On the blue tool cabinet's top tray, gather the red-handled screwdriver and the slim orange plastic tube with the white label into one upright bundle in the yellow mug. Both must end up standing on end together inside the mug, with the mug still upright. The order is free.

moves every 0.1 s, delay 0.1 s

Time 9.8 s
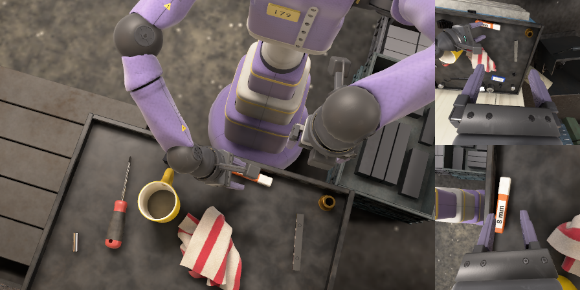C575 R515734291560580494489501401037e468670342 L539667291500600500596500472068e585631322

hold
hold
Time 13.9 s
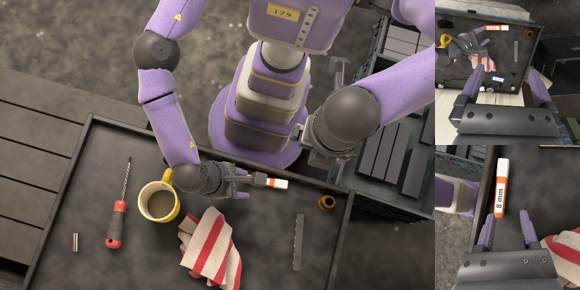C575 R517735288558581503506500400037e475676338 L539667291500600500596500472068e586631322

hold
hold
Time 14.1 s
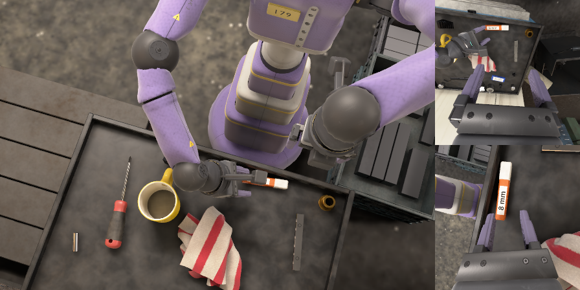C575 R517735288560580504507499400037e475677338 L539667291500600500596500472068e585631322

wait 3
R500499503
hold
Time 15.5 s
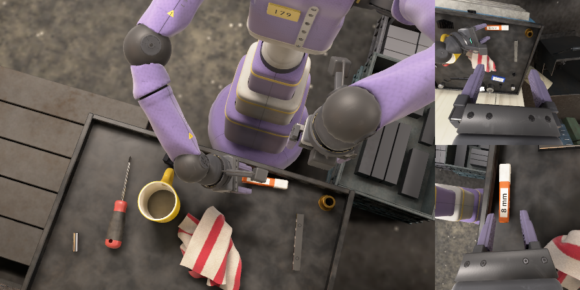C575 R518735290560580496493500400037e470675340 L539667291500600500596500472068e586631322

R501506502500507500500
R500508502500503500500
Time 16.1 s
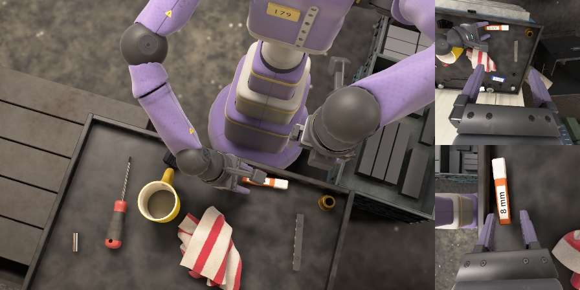C575 R518740290560579491484500401037e470677341 L539667290500600500596500472068e585631322

hold
hold
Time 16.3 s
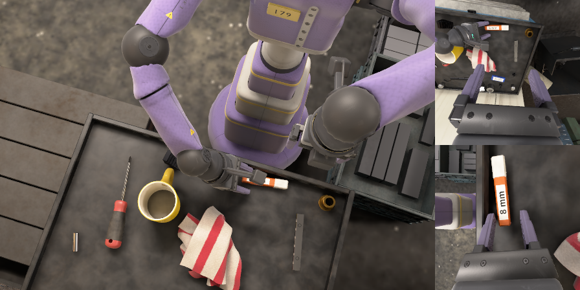C575 R519742290560579491484500401037e470678341 L539667291500600500596500472068e585631322

hold
hold
hold
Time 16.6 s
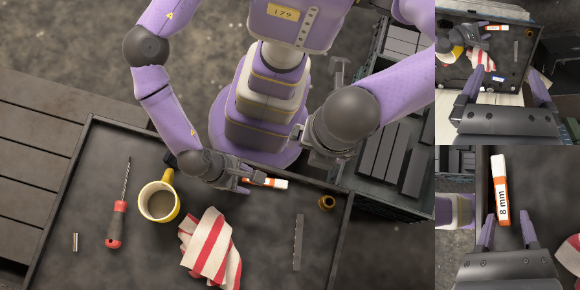C575 R519742290560580491484500401037e470678341 L539667291500600500596500472068e585631322

R500499501
hold
hold
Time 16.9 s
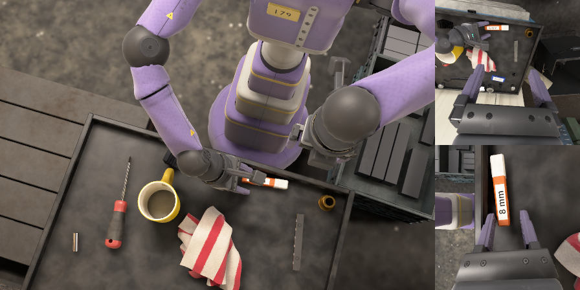C575 R518742290560580491484500401037e470678341 L539667291500600500596500472068e585631322

hold
R501499502500500500463
hold
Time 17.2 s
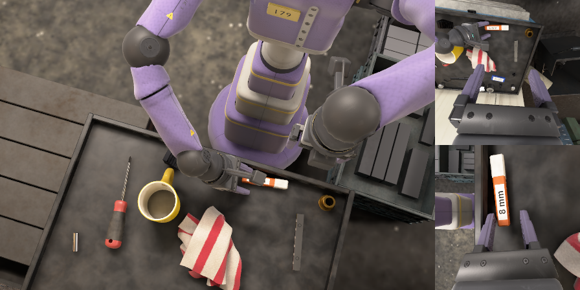C575 R518742290560580491484500401037e470678341 L539667291500600500596500472068e585631322

hold
hold
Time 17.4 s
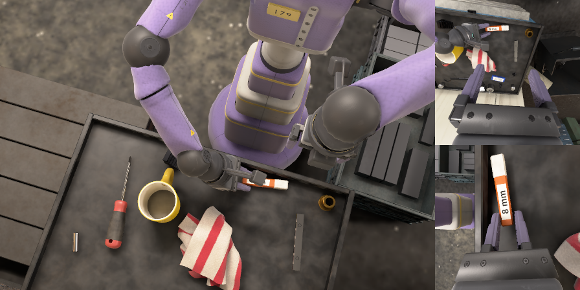C575 R519742290560579491484501401017e470678341 L539667291500600500596500472068e585631322

hold
hold
R500493502
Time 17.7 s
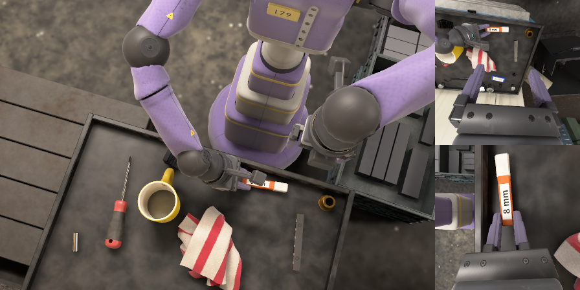C575 R519742290560579491484500401017e470678341 L539667291500600500596500472068e585631322

R500483502499500501500
R498475501497500504500e499478498
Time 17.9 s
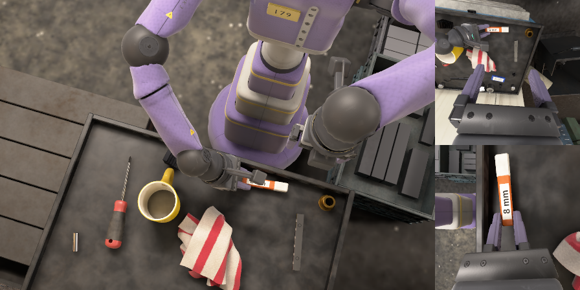C575 R518739290559580490484500401017e469676341 L539667290500600500596500472068e585631322

R497471500495498508500
R495470500493497512500
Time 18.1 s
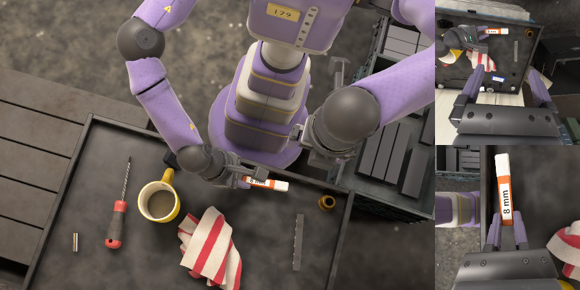C575 R518734290556582488485497401017e469673341 L539667291500600500596500472068e585631322

R494473499492496515500
R493475499491496516500
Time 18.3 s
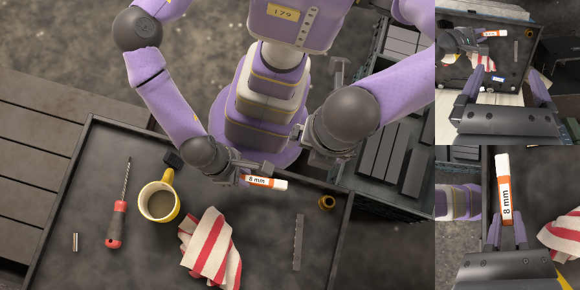C575 R516728289548586485488489401017e469665341 L539667291500600500596500472068e585631322

R491475498491496517500
R489475498492495517500e508477502
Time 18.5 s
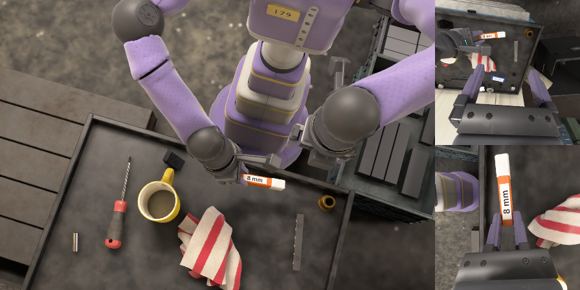C575 R514723288538590480493481402017e470657342 L539667291500600500596500472068e585631322

R488476498493495517500e507483502
R486477497494495517500e505488502
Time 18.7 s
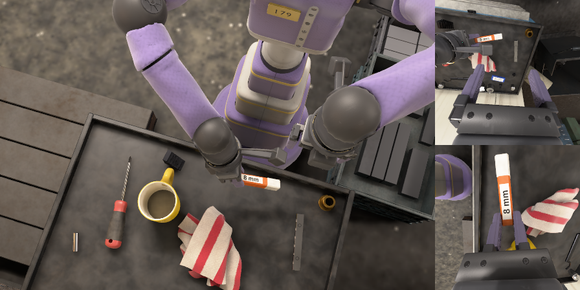C575 R511716287523594475501474404017e472649344 L539667291500600500596500472068e585631322

R485478496494495517500e506489502
R483478496494496518500
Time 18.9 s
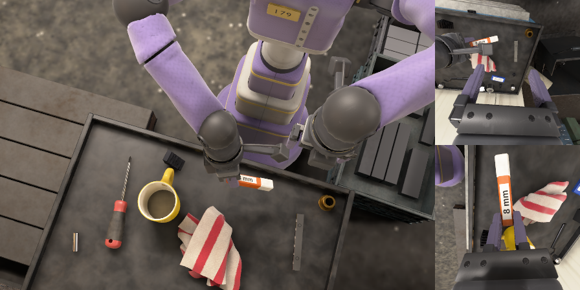C575 R508712287515595472507471405017e473647344 L539667291500600500596500472068e585631322

R482480496495496518500e507490501
R480481496496495518500e504495500
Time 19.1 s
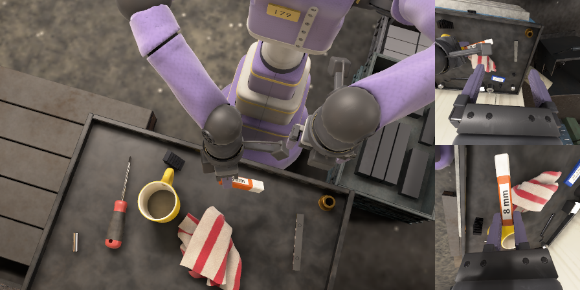C575 R505708285503595468514468406017e474644345 L539667291500600500596500472068e585631322

R479482495497495518500
R478483495497495518500
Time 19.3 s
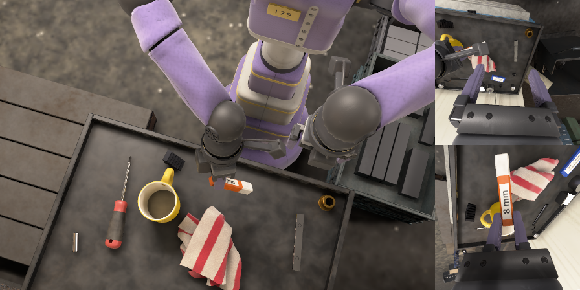C575 R500704284491593466522468408017e475642346 L539667291500600500596500472068e585631322

R476485495497496519500e503500498
R475486494498496519500e502503497
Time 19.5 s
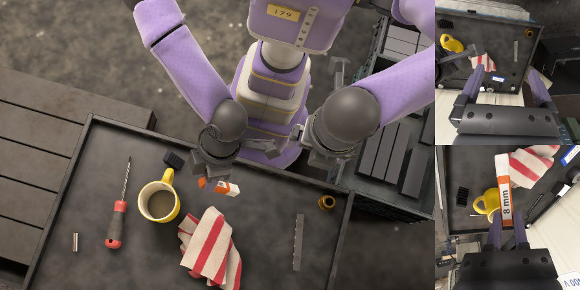C575 R495700282480591463530470409017e476640346 L539667290500600500596500472068e585631322

R475488494499496519500e502504496
R474490494499496519500e502505495
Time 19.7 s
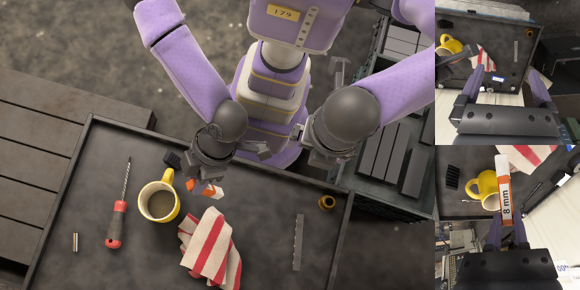C575 R489697281468586461537474411017e477640346 L539667291500600500596500472068e585631322

R473492494500497519500e501508494
R473494494501497519500e501510493
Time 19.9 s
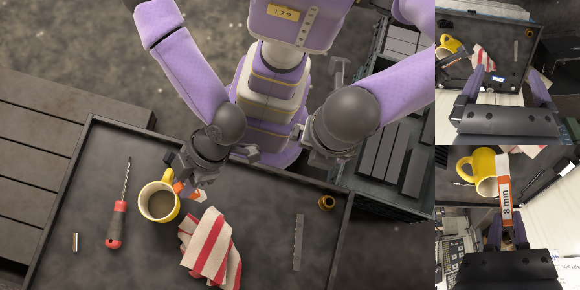C575 R482695279454579460544481412017e477641345 L539667291500600500596500472068e585631322

R474495494501497519500e499512494
R476497495501497517500e498514493
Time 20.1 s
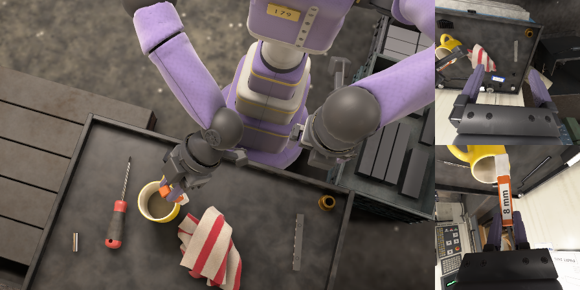C575 R477694277447574459547486413017e477642345 L539667290500600500596500472068e585631322

R478500496501498515500e498515493
R483502498501499512500e500513493
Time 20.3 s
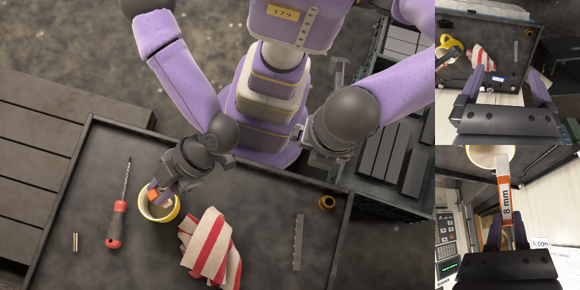C575 R472693276439567458550493414017e476644344 L539667290500600500596500472068e585631322

R489502499501500509500e502510494
R494501501501500505500
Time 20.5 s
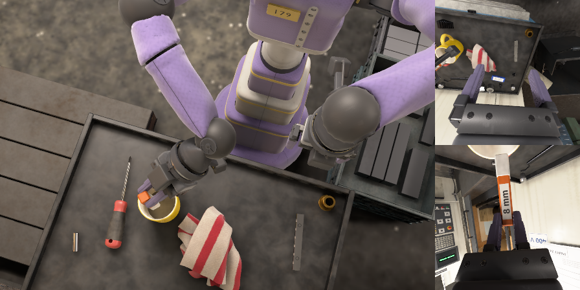C575 R468694275433561459551499414017e476647342 L539667291500600500596500472068e585631322

R498500501
R500500502
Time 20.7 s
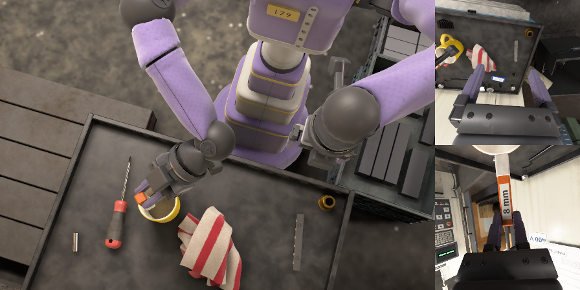C575 R468694275432561459551500414017e475648342 L539667290500600500596500472068e585631322

hold
hold
hold
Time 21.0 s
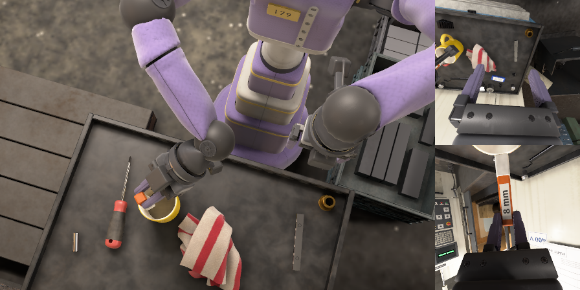C575 R468694275432561459551500414017e475648342 L539667291500600500596500472068e586631322

hold
R500500502
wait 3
R501505502500500501500
